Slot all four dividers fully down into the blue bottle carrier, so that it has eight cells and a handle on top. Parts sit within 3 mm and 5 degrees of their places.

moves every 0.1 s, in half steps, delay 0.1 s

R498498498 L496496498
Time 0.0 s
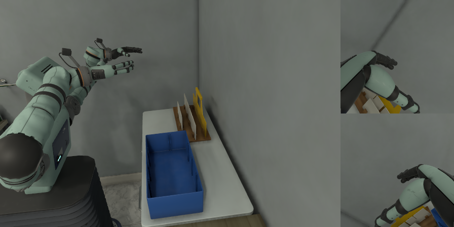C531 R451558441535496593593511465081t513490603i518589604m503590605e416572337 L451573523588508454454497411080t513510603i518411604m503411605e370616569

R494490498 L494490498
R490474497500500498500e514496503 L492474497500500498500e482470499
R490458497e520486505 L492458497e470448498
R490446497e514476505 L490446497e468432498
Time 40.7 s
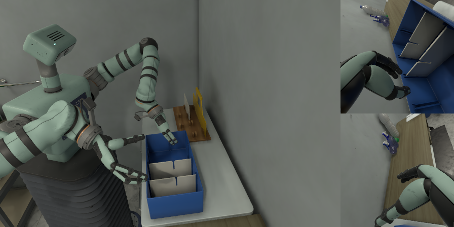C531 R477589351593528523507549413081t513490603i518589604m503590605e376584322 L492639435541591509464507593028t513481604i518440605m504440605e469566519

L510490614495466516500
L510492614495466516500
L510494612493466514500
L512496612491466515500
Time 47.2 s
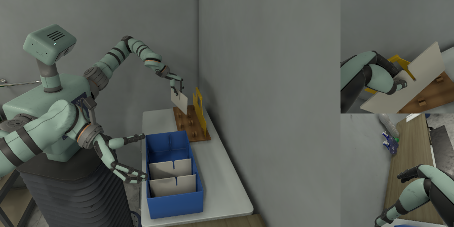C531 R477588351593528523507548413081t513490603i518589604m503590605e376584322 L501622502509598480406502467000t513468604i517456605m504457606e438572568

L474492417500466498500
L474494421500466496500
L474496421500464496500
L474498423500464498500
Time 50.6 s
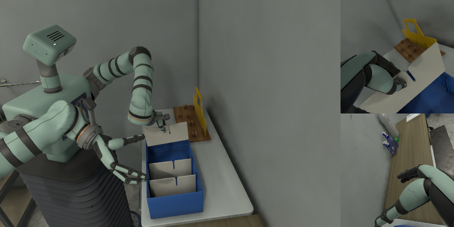C531 R477589351593528523507549413081t513490603i518589604m503590605e376584322 L484632441530595512501513401000t513468604i517456605m503457605e464567479

L498518504498500506500
L506516504499500510500
L506510504499500510500
L504504504
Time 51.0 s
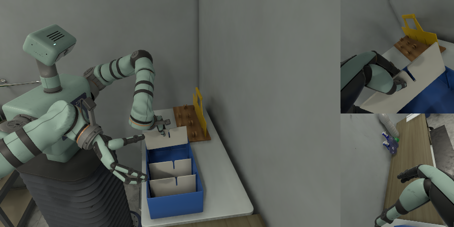C531 R477588351593528523507549413081t513490603i518589604m503590605e376584322 L484637441526596512500513401000t513468604i517456605m503457606e465570478

hold
hold
hold
L498512502500502502500t498487495m501506497
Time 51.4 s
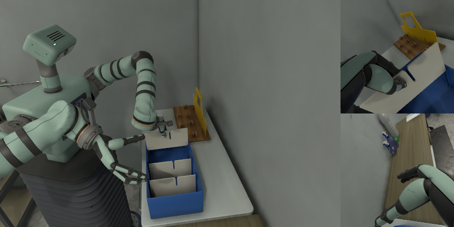C531 R477589351593528523507549413081t513490603i518589604m503590605e376584322 L485638441524596512500512401000t513468604i517456605m503457606e466571479

L500530502
L500552502
L498568502
L498570502
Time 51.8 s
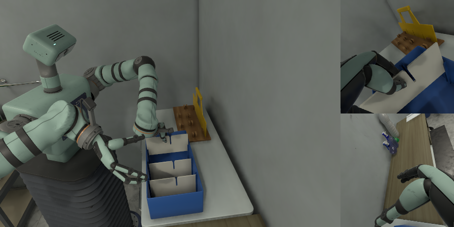C531 R477589351593528523507549413081t513490603i518589604m503590605e376584322 L485647441523596512499513401000t512468604i517456605m503457606e467576478

L498562504e512560493
L498544504e508546496
L498526504
L498510502
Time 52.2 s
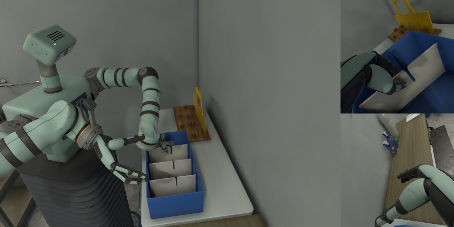C531 R477588351593528523507549413081t513490603i518589604m503590605e376584322 L485659441523596512499513401000t512468604i517456605m503457605e469587477

hold
L498498502500500500500
hold
Lt499490496i500506497m501505497
L498496504t500497499i500502499m500502499
L498492504t500501500i500499500m500499500
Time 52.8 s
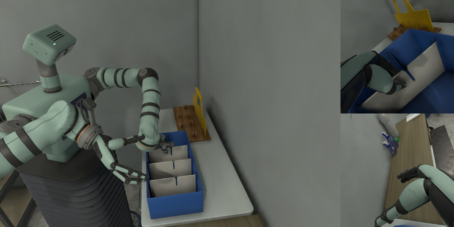C531 R477589351593528523507549413081t513490603i518589604m503590605e376584322 L485660441523596512499513401000t512468604i517456605m503457605e469588476

L498486502t500501500i500499500m500499500
L498480502t500502500i500498500m500498500
L498466504t500502500i500498500m500497500
L500452504t500506500i500494500m500493500
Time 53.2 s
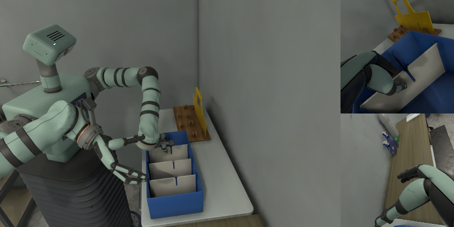C531 R477589351593528523507549413081t513490603i518589604m503590605e376583322 L485658441524596512499513401003t512470604i517454605m503456606e469587477

L503436512500506500500t500511500i500489500m500486500
L507424524500516500500t500516500i501484500m500484499
L516422537498526502500t500512500m500486499
L523426549496532502500t501506500i501492500m501492500
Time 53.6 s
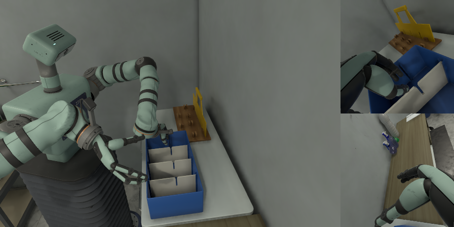C531 R477589351593528523507549413081t513490603i518589604m503590605e376583322 L486645443524596510493512401023t512480604i517444605m503443605e468575481

L527428561498534500500e498444584
L532430568498536502500
L536434574498536502500
L540436578498536502500
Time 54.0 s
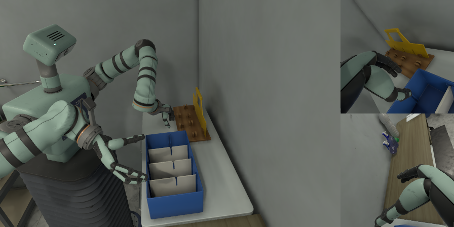C531 R477589351593528523507549413081t513490603i518589604m503590605e376584322 L492630455524597501467509406037t513486604i518436605m504436605e467562500

L542442584500536502500
L543450588500534500500
L545458590498534502500
L547464592498536502500
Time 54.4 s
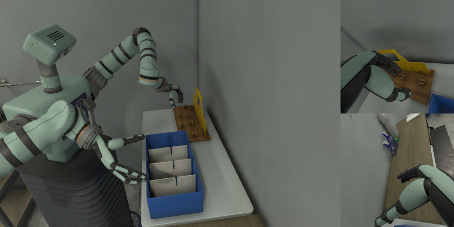C531 R477588351593528523507549413081t513490603i518589604m503590605e376584322 L501617473522597493443508418037t513486604i518436605m504436605e461555525

L549472594498536502500
L549480596498536502500
L547490596500536502500
L547498594500534502500
